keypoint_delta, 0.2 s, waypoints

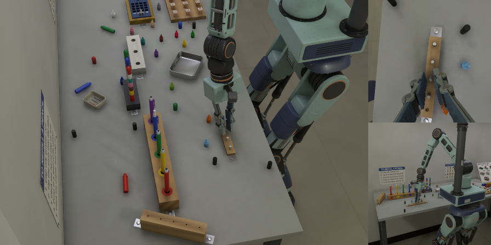R 129 1100 932, 11 98 -17, -84 0 -54, 16. Base. Camera 1921, 0 76 65, 100 0 0

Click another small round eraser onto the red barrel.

R500500500487500491514500508 B500500500
